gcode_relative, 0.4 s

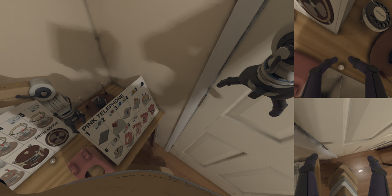R 323 -269 1221, 37 -37 -85, -71 -71 0, 126, tips 0 -74 146, 0 74 147. L 325 411 880, 0 0 -100, 100 5 0, 25, tips 0 21 146, 0 -21 146. Base. Camera 93 9 1461, 64 6 -77, 9 -100 0

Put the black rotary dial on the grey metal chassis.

T2 G91 G1 X6.2 Y7.6 Z27.1 A-0.1 B0.1 C-3.5 S64.4
T2 M100 (thumb) 0.0 24.9 0.0
T2 M100 (index) 0.0 -25.8 0.1
